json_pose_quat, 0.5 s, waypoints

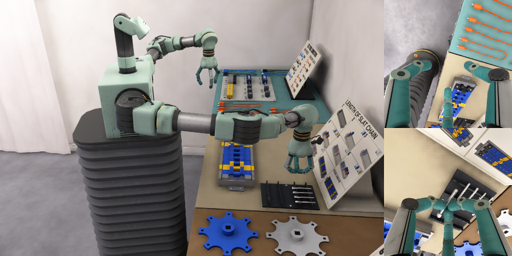R 638 -192 66, 0 0 -100, -22 -98 0, 3, tips 0 -12 132, 6 5 133, -7 5 132. L 388 464 214, 0 0 -100, 83 56 0, 72, tips 0 44 146, 38 -22 147, -38 -22 146. Base. Camera 173 -1205 807, 6 89 -45, 100 -9 -4
{"right": {"position": [0.638, -0.192, 0.066], "rotation": [0.002, -0.994, 0.111, -0.001], "gripper": 0.003, "thumb": [0.000, -0.012, 0.132], "index": [0.006, 0.005, 0.133], "middle": [-0.007, 0.005, 0.132]}, "left": {"position": [0.388, 0.464, 0.214], "rotation": [0.002, -0.467, -0.884, 0.001], "gripper": 0.072, "thumb": [0.000, 0.044, 0.146], "index": [0.038, -0.022, 0.147], "middle": [-0.038, -0.022, 0.146]}, "base": [0.000, 0.000, 0.000]}

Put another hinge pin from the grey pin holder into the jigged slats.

{"right": {"position": [0.497, -0.054, 0.079], "rotation": [-0.003, -0.994, 0.111, 0.001], "gripper": 0.000, "thumb": [0.000, -0.010, 0.131], "index": [0.003, 0.002, 0.130], "middle": [-0.004, 0.002, 0.130]}, "left": {"position": [0.388, 0.464, 0.213], "middle": [-0.037, -0.022, 0.146]}}
